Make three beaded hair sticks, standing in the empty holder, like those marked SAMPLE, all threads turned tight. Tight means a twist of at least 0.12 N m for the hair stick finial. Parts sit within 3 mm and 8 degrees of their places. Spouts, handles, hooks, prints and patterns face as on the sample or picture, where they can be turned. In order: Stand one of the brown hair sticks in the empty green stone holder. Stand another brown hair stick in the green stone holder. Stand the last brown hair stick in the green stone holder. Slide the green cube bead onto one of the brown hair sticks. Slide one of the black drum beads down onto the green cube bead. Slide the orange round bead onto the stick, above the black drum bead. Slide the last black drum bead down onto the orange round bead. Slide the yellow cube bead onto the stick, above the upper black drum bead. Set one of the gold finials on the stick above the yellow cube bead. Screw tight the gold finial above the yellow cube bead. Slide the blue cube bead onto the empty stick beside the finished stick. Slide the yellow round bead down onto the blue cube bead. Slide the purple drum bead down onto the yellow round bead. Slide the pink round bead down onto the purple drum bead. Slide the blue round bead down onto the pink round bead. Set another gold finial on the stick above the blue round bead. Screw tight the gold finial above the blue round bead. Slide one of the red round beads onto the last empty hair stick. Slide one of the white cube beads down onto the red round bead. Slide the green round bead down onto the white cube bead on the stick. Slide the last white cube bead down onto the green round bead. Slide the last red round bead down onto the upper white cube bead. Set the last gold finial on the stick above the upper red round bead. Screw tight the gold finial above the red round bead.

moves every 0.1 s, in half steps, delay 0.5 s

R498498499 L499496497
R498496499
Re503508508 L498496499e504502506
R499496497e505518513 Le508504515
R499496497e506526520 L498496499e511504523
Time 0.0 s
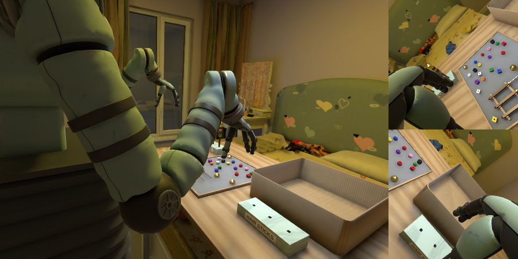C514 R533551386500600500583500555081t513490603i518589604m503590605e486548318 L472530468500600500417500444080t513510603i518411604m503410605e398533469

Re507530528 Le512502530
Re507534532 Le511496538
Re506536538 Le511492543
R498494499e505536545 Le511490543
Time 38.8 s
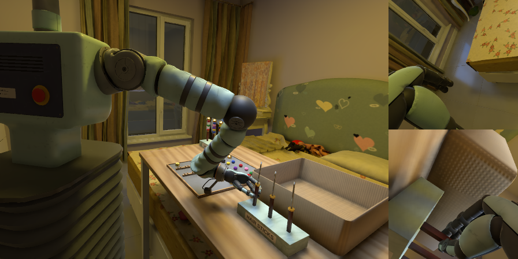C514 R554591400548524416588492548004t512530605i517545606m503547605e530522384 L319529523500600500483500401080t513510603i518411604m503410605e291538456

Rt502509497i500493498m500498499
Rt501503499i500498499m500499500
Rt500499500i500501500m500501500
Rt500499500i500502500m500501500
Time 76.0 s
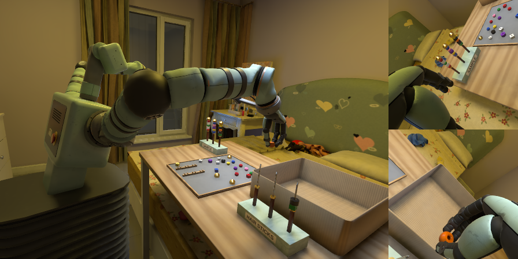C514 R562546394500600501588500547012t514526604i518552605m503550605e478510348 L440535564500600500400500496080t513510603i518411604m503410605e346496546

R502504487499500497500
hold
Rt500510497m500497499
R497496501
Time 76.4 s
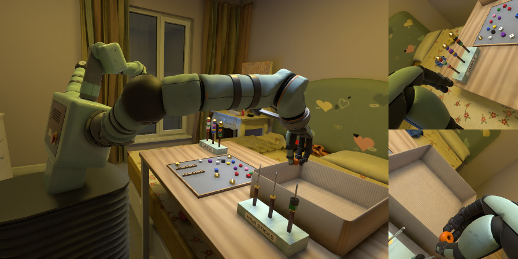C514 R569550372500600501588500547012t514526604i518552605m503550605e478512346 L440535564500600500400500496080t513510603i518411604m503410605e346496546

hold
hold
hold
R495496502
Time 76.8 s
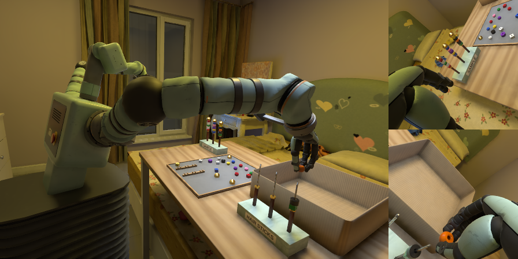C514 R570552369501600500588499547012t514526604i518552605m503550605e478513346 L440535564500600500400500496080t513510603i518411604m503410605e346496546

hold
R497496501
hold
hold
R498506499
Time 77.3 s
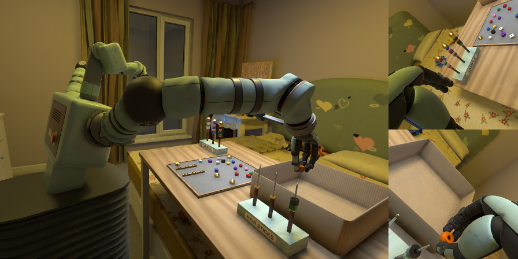C514 R570552369501600500588500547012t514526604i518552606m503550605e478513346 L440535564500600500400500496080t513510603i518411604m503410605e346496546

R498514499499500502500
R498520499
R498526499
R497522501
R497518501
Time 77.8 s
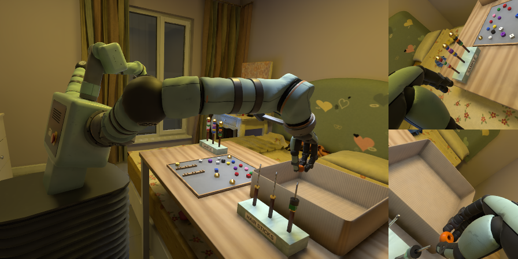C514 R570552370501600500588499547012t514526604i518552606m503550605e478513346 L440535564500600500400500496080t513510603i518411604m503410605e346496546

R498518499
R496522498
R496532500
R496540500t499509497
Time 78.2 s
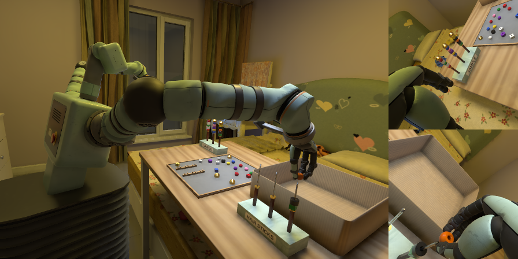C514 R570558369500600500588501547012t514526604i518552606m503550605e478514346 L440535564500600500400500496080t513510603i518411604m503410605e346496546

R497534501
R497524501t500507498i499494498m500497499
R496514500t501503500i500498500m500499500
R496504500t501500500i500501500m500501500
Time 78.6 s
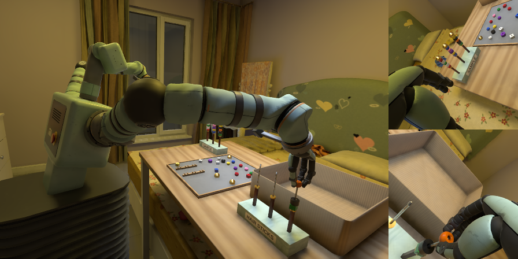C514 R570564369500600500588500547012t514526604i518552606m503550605e478514346 L440535564500600500400500496080t513510603i518411604m503410605e346496546

R498498499t501499500i500502500
Rt500499500i500502500m500502500
Rt500498500i500503500m500503500
R497496501t500495500i500506500m500508500
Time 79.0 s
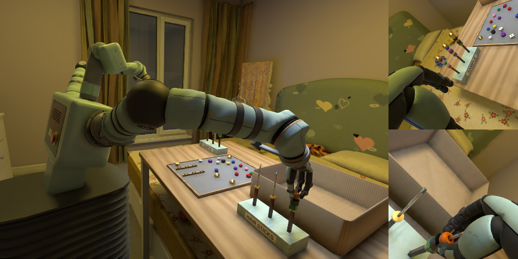C514 R570572370500600500588500547013t513526604i518551605m503550606e479515346 L440535564500600500400500496080t513510603i518411604m503410605e346496546

Rt500493500i500507500m500510500
Rt500495500m500507500
hold
R498494499
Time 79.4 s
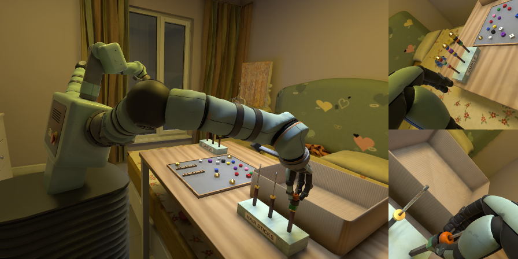C514 R570572370500600500588500547016t513524604i518554606m503552606e479515346 L440535564500600500400500496080t513510603i518411604m503410605e346496546

R498480499
R497462501501500498500t500498500i500501500m500501500
R496436500
R497416505
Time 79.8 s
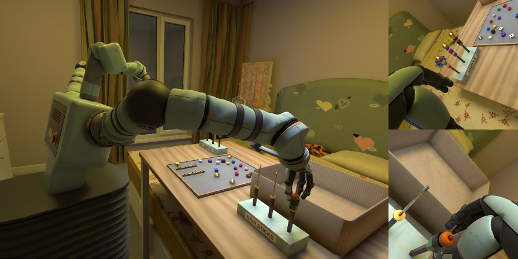C514 R570572370500600500588501547030t513518604i518561606m503561606e479515346 L440535564500600500400500496080t513510603i518411604m503410605e346496546

R501422525
R505440551
R508466586
R506490613
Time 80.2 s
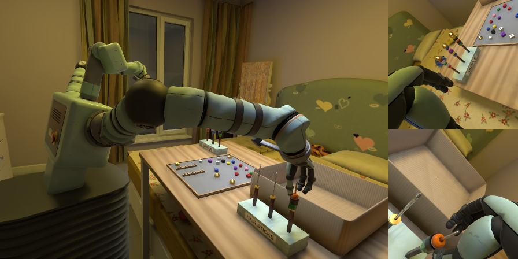C514 R570567370500600500588500547032t513517604i518562606m503562606e479514346 L440535564500600500400500496080t513510603i518411604m503410605e346496546

R503506623
R500516626
R494524625
R490528624
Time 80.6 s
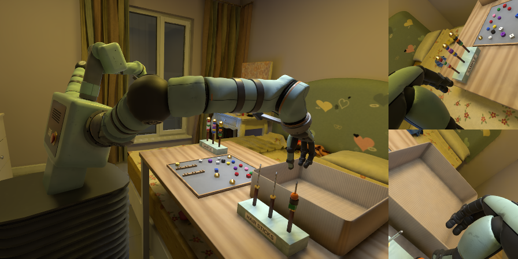C514 R571552378500600500588500547034t513516604i518562606m503562606e480513347 L440535564500600500400500496080t513510603i518411604m503410605e346496546

R486532622
R483536620
R479538619501506498500
R477538619501510498500e553532570
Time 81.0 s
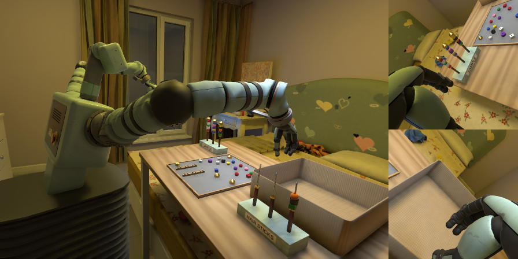C514 R572555406500600499588500547034t513516604i518562606m503562606e489514353 L440536564500600500400500496080t513510603i518411604m503410605e346496546

R473540618502514501500
R468540618502520501500
R466542614501522498500
R462542613501524498500
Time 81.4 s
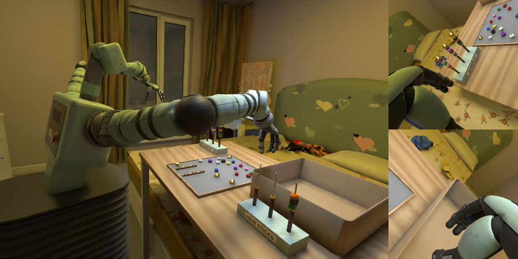C514 R570563433500600500588500547034t513516604i518562606m503562606e501521363 L440536564500600500400500496080t513510603i518411604m503410605e346496546

R458544611501524498500
R457546610501524498500
R453548608503522499500
R449548604502520501500e495526617
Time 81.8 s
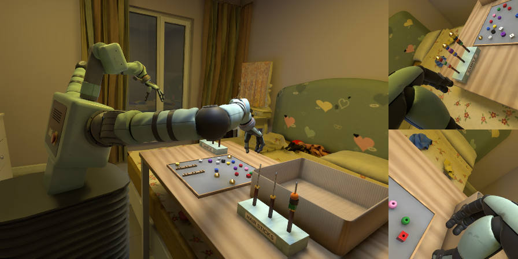C514 R564573459500600500594500535034t513516604i518562606m503562606e512529379 L440536564500600500400500496080t513510603i518411604m503410605e346496546

R447546594500516500500
R451542581501512498500
R463532555
R477520529
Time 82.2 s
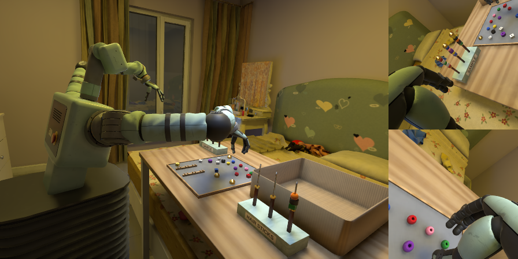C514 R556584485500600500598500518034t513516604i518562606m503562606e518536403 L440536564500600500400500496080t513510603i518411604m503410605e346496546

R491508509
R497500501
R499498497
hold
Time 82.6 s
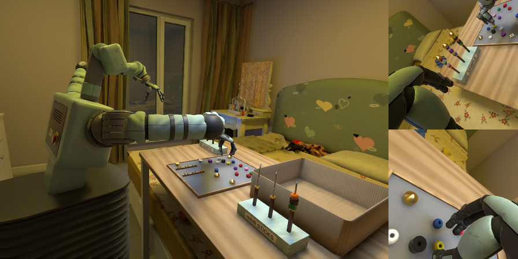C514 R545594505500600500600500507034t513516604i518562606m503562606e516542426 L440536565500600500400500496080t513510603i518411604m503410605e346497546

hold
hold
R500496496
hold
R500496496
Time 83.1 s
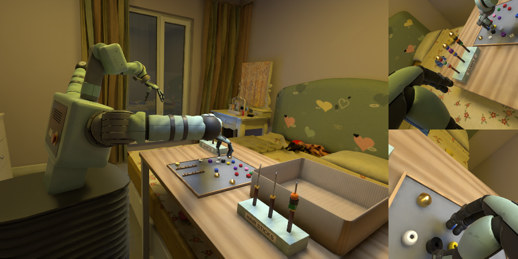C514 R544597507500600500600500507034t513516604i518562606m503562606e515544431 L440536564500600500400500496080t513510603i518411604m503410605e346497546

hold
hold
hold
R499506497
R499516497
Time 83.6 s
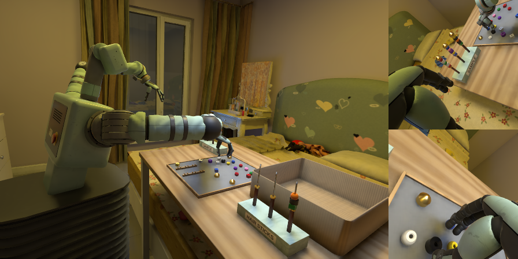C514 R544597507500600500600500507034t513516604i518562606m503562606e515544430 L440536565500600500400500496080t513510603i518411604m503410605e346497546

R499526497
R499532497t500503500i500495500m501496500
R499524497t500505500i500493500m501494500
R497514496t500505500i500493500m500494500
Rt500505500i500493499m500494499
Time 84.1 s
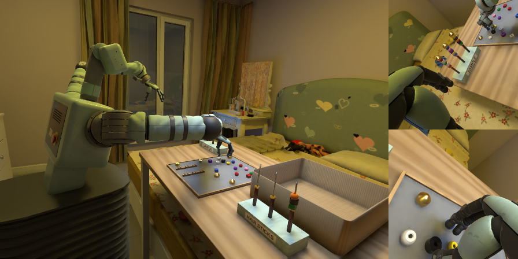C514 R544597507500600500600500507034t513516604i518562606m503562606e515544430 L440536565500600500400500496080t513510603i518411604m503410605e346497546

R498498499t500504500i500493499m500494499
Rt500504500i500494500m500494500
Rt500499500i499500500
R499496497
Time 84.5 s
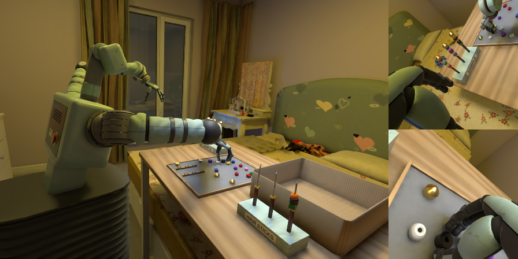C514 R544604507500600500600500507028t513518604i518558606m504559606e514548431 L440536565500600500400500496080t513510603i518411604m503410605e346497546

R499484497t500506499i499496499m500500499
R500470496501500503500t501512498i500493498m500499499
R502456487t500511498
R503444475500502500500t501509498m500498499
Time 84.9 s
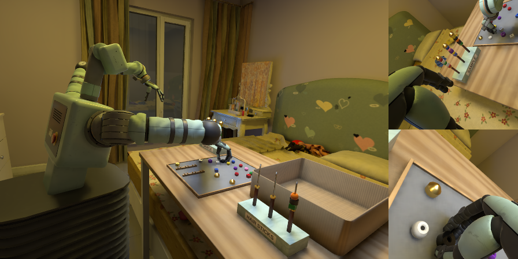C514 R544605507500600500600500507018t513522605i518552606m504552605e514548431 L440536564500600500400500496080t513510603i518411604m503410605e346497546

R507436448500506500500
R513432422500510500500i499493498m500497499
R519432405500512500500t501510498i499492498
R520434397499516502500t501511497
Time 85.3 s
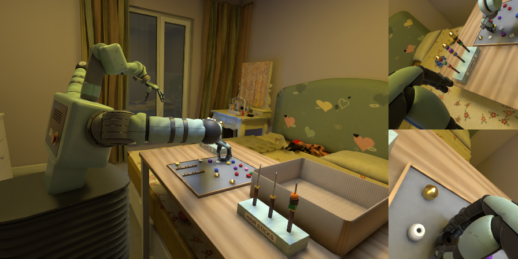C514 R544602507500600500600500507017t513522605i517552606m503551605e515547430 L440536565500600500400500496080t513510603i518411604m503410605e346497546

R519438394497518501500i500492497
R520442392497520501500
R521446390499520502500m500497498
R521448390499520502500
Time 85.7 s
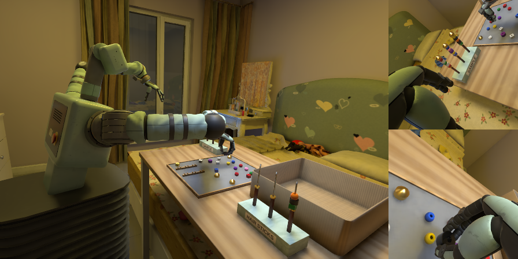C514 R546589496500600501600500503016t512523605i518552606m503551605e517539420 L440536565500600500400500496080t513510603i518411604m503410605e346497547

R522450389498518499500
R523454387498518499500
R521458386499516502500
R521460386499512502500
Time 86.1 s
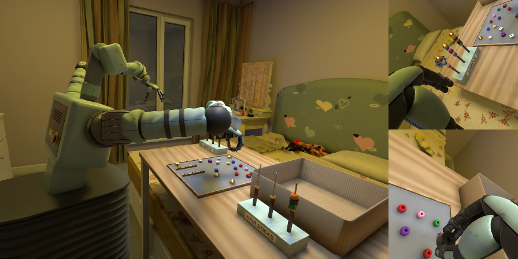C514 R550576473500600501599500490016t512523605i518551605m503551605e517530400 L440536564500600500400500496080t513510603i518411604m503410605e346497547

R521462386
R522464384
R522468384
R521470386
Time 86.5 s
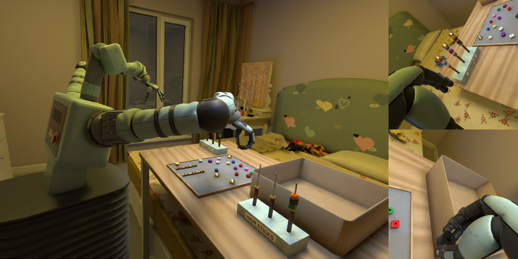C514 R555565449500600501597500476016t512523605i518551605m503551605e512524381 L440536564500600500400500496080t513510603i518411604m503410605e346497547

R519474385
R520476383
R522480384e457498464
R521484386
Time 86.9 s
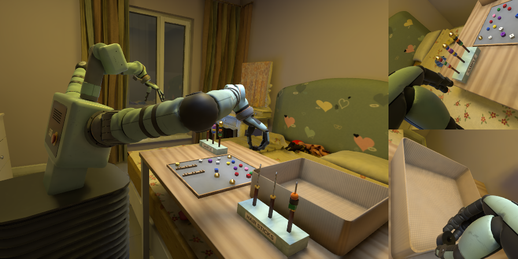C514 R560558424499600501596501471016t512523605i518551605m503551605e501520364 L440536564500600500400500496080t513510603i518411604m503410605e346497547

R519492394
R516498406
R509502434
R505504462t502512497
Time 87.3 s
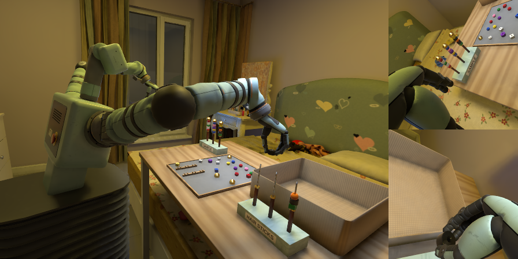C514 R564552398499600501596501471016t512523605i518551605m503551605e488516352 L440535564500600500400500496080t513510603i518411604m503410605e346497547

R501500485
hold
R497496501
hold
